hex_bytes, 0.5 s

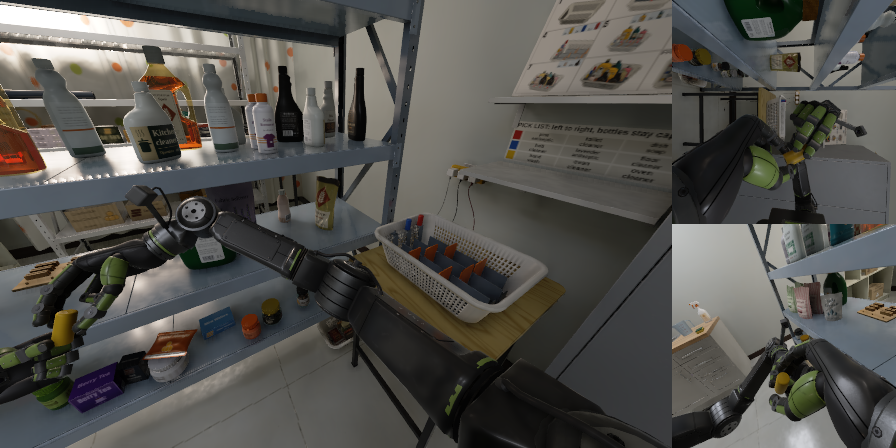R -382 273 215, -16 53 -83, -99 -5 15, 36, tips 15 21 124, 24 72 125, 6 72 125, -10 41 66, -21 39 59. L -393 301 202, 88 -47 -5, -26 -40 -88, 7, tips 15 -31 125, 16 -60 125, 7 -45 63, -10 -43 56, -22 -42 51. Base. Head -29 29. Camera 1286, 0 48 88, 100 0 0

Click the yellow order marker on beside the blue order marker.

800800800800800800E907FF8C18017FA75B80180175880A800800800800800800800800800800800800FFF800800800800800800800800800800800800800800800800800800800800
